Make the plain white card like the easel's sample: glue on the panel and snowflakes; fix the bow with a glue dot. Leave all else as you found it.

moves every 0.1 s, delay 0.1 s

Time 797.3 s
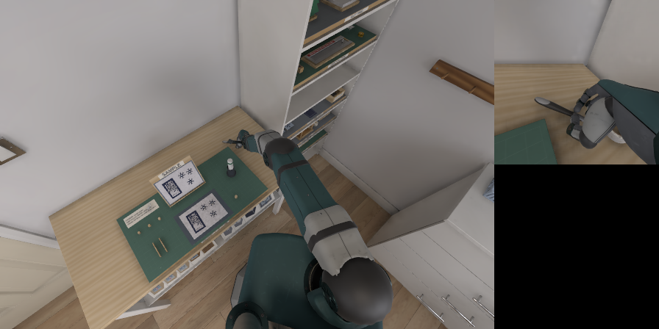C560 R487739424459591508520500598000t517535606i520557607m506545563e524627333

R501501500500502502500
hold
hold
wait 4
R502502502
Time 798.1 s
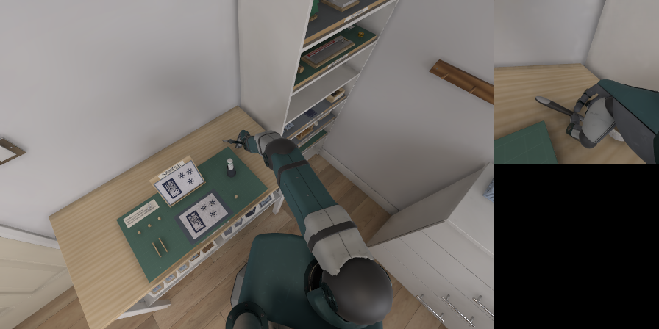C560 R487739424457590510522500597000t518535606i520557608m506545563e524628333

R503503504500501500500
R504503504
R505503503
R504501503
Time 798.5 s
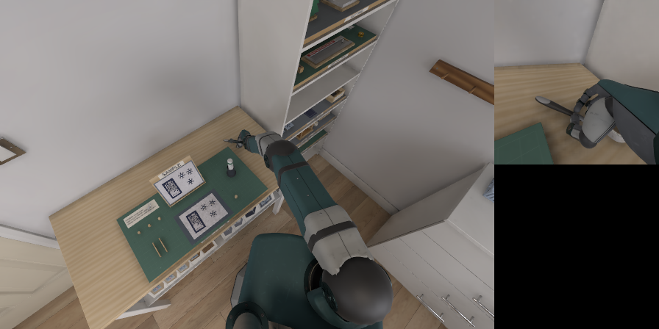C560 R488740425457590510523500597000t518535606i520557608m506545563e525630333

R503500502500501500500
R503500502
R502500501
R498498498
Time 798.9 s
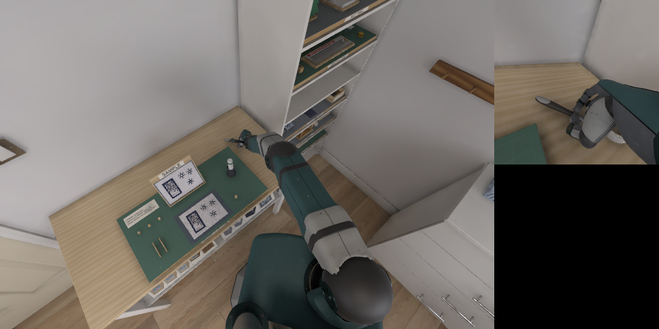C560 R490740426457590510524500597000t518535606i520557608m506545563e525631333

R494495495500499500500
R493491494500498500500
R494488494
R495485493500499500500
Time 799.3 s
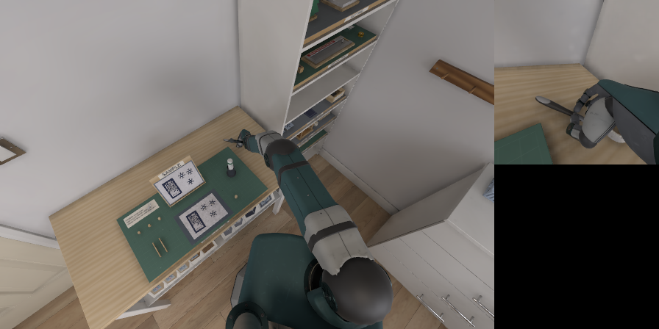C560 R488738425457590510523500597000t518535606i520557608m506545563e524628333

R496485493500499500500
R497490495
R499495498
hold
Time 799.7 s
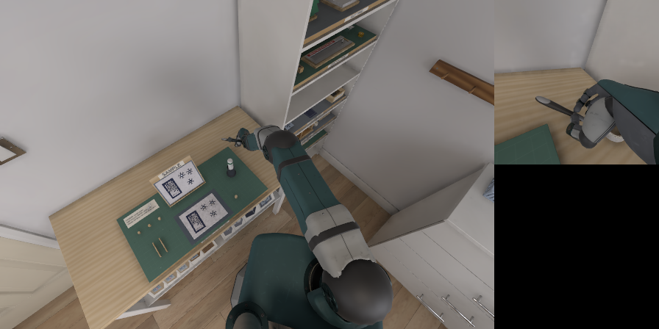C560 R486733422457590510522500598000t518535606i520557608m506545563e523620334

hold
hold
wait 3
R493492491500499501500
R486483482501499502500
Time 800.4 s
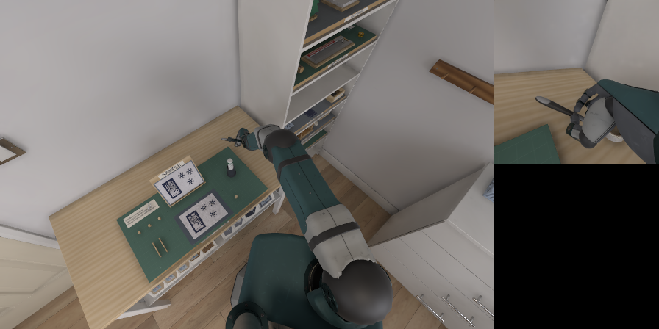C560 R486732421457590509522500598000t518535606i520557608m506545563e523619334

R480476474501498503500t504514492
R474472468501497504500
R472469466501497504500
R471469465501497505500
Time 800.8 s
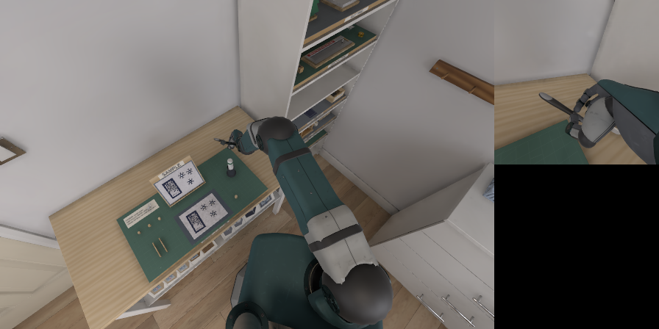C560 R476721410452587510518499598000t519535606i520557608m506545563e518605332

R471469465501497505500
R471469465501496505500
R470469464501496505500
R470470464500496505500
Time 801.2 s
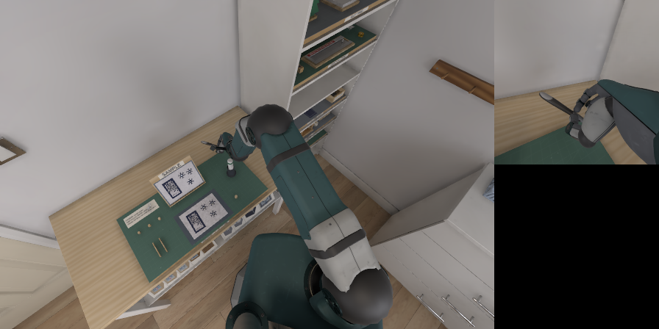C560 R465707395446583510514498599000t519535606i520557608m506545563e512589326

R470475461500495505500
R471481458500495505500
R472489455500495505500
R474497452500494506500
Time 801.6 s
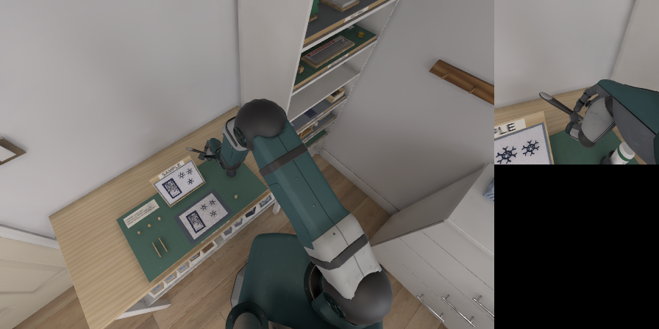C560 R453697378439579506507498600000t519535606i520557608m506545563e506578318

R477507451500494506500
R480515451499494506500
R482521452499494505500
R483524453499494505500
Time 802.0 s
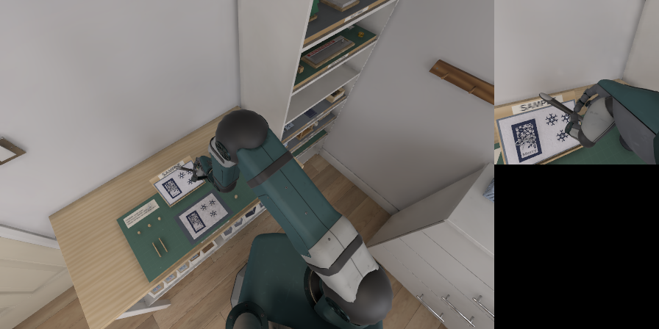C560 R444700360433574502500498600000t520535606i520557608m506545563e498579312

R484524453499494505500
R484524453499494505500
R485524453499493505500
R485524453499493505500
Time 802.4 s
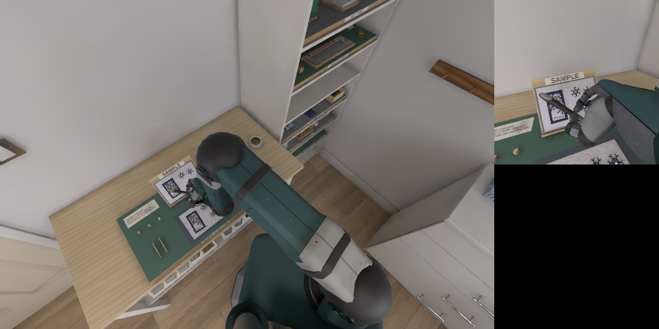C560 R436711337428569493490499599000t520535606i520557608m506545563e488589307

R485524454498493505500
R485523456498493505500
R488518464499494504500
R492512475499496503500
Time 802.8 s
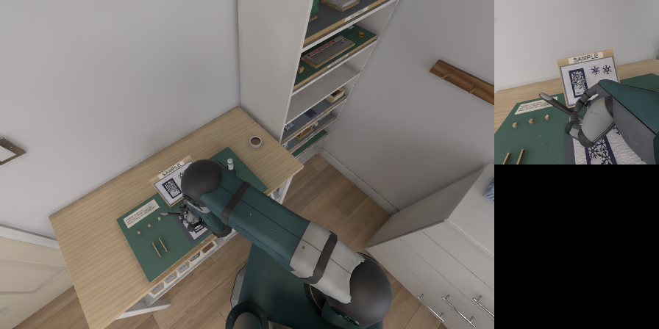C560 R430721318424563484480500598000t520535606i520557608m506545563e479601300

R496506486499498502500
R498503493
hold
hold
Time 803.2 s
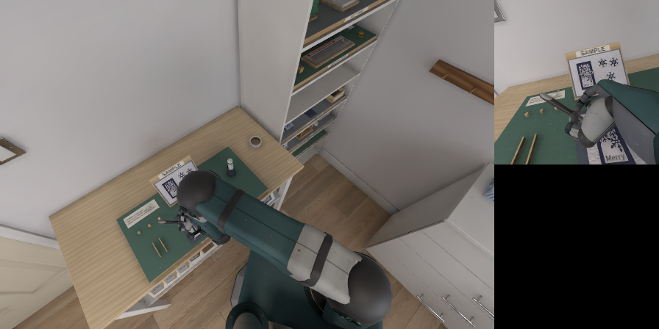C560 R428724313423562482477500597000t520535606i520557608m506545563e476606296

hold
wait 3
R500507504
R500514508500501500500
R500514506500501500500
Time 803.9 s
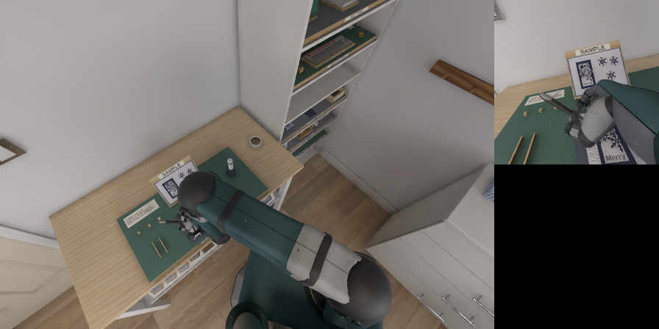C560 R428726314423562482477500597000t520535606i520557608m506545563e475607296

R502510502
R502504501
R501499501
R500490500
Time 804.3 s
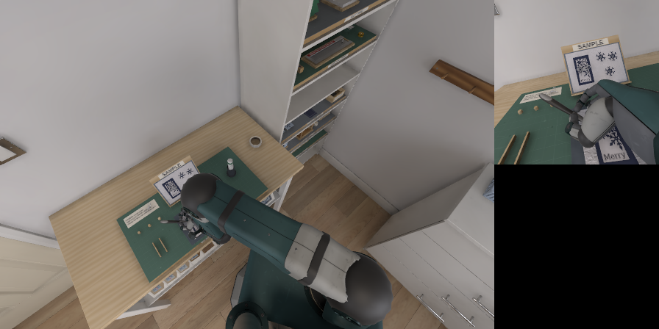C560 R429729315423562483478500598000t520535606i520557608m506545563e476611297

R500482500501499499500
R503485502503498495500
R507492505505496490500
R510497507507495488500
